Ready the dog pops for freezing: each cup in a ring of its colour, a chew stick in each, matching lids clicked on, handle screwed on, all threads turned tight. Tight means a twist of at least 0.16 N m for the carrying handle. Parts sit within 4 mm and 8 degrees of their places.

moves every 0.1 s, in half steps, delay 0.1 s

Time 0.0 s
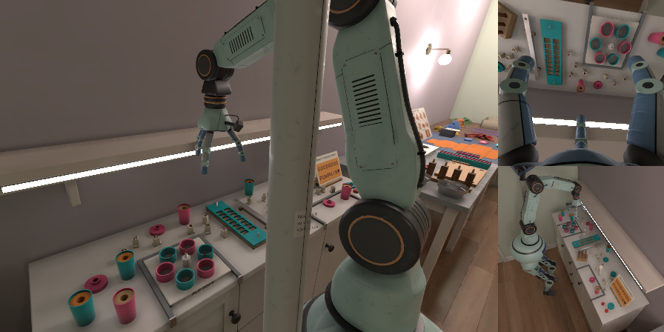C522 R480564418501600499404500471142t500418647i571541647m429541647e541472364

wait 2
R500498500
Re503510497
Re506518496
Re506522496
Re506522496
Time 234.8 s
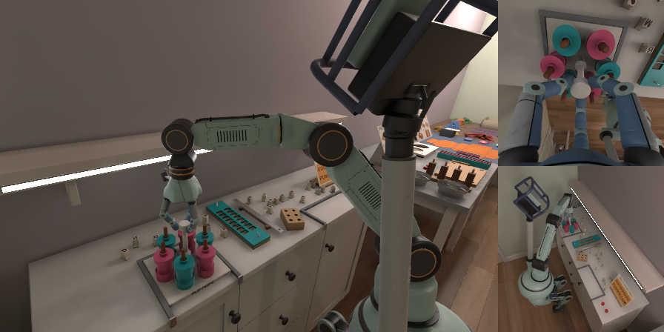C522 R462604392500600500596500529026t500478646i518510646m482510647e549541393

R500498500500460500500t500496500i504501500m497502500
R500500500500432500500t500494499i506502499m495504499
R500502500500408500500t500496500i505502500
R500500500502398501500m497502500
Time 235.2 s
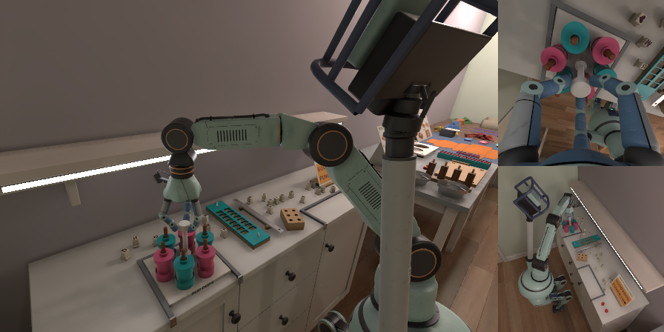C522 R462603392500600500581500559034t500474647i521512646m479512647e549541393

R500500500502396501500
R501500498500394500500
R500502500500394500500
R500502500502394501500
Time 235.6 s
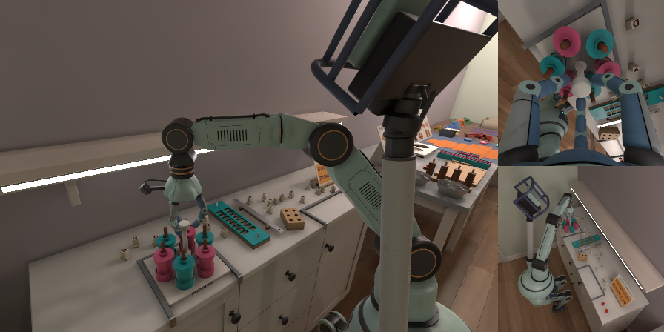C522 R462603392500600500516500599040t500472647i524514646m476514647e549540393

R500500500502394501500
R500500500500394500500
R500500500501394498500
R500500500503396499500
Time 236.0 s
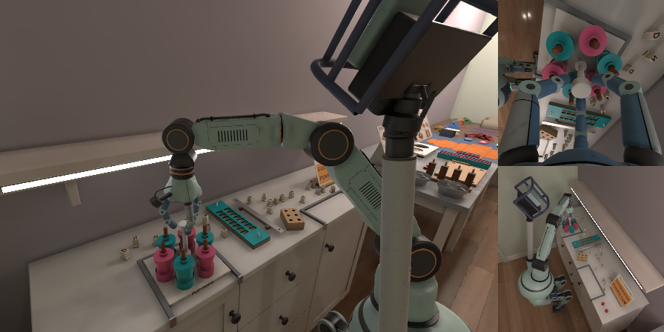C522 R462603392500600500440500580040t500472647i524514646m475514647e550540393

R500500500502394501500
R500500500500392500500
R500500500500394500500
R500500500500396500500
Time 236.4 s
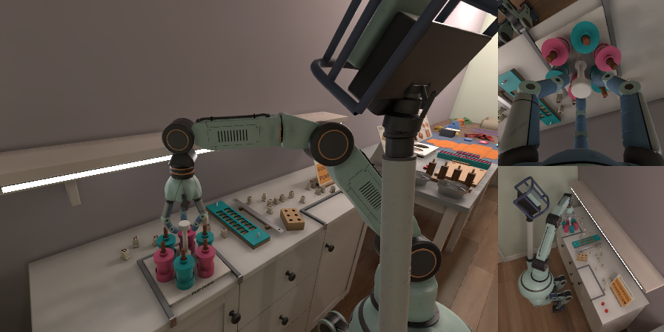C522 R462603392500600500401500513040t500472647i524514646m475514647e550540393

R500500500502394501500
R500500500502394501500
R500500500501396498500
R500500500501394498500
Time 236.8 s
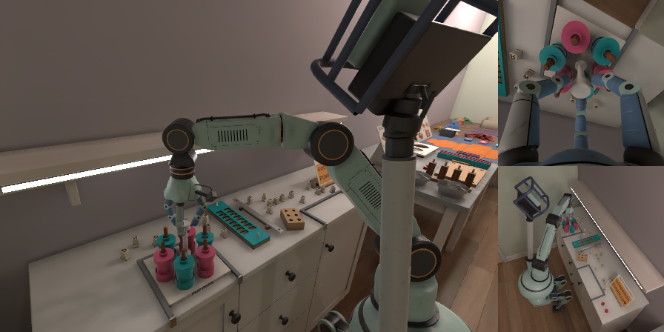C522 R462604392500600500421500438040t500472647i524514646m475514647e550540393

R500502500502396501500
R500500500502394501500
R500500500500394500500
R500500500500396500500
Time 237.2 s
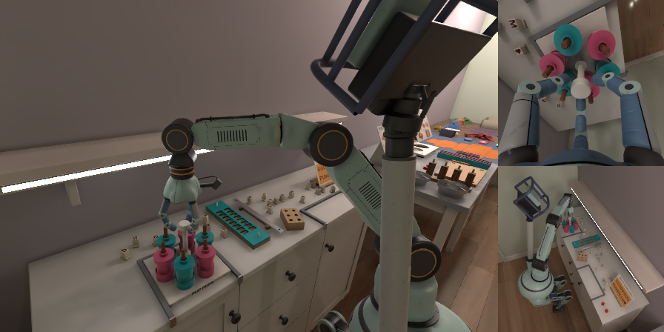C522 R462604392500600500490500401040t500472647i524514646m475514647e549541393

R500500500502396501500
R500500500502394501500
R500500500500392500500
R500500500500394500500
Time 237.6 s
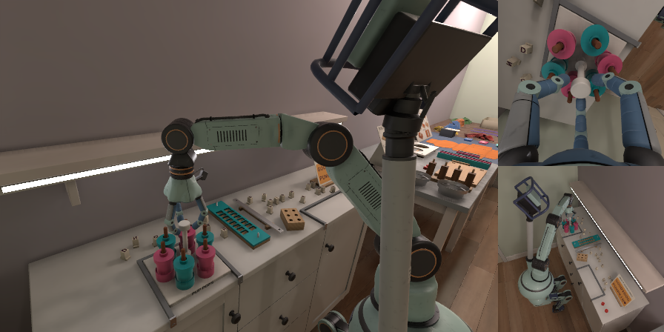C522 R462604392500600500564500423040t500472647i524514646m475514647e549541393

R500500500502402501500
R500500500502438501500
hold
hold
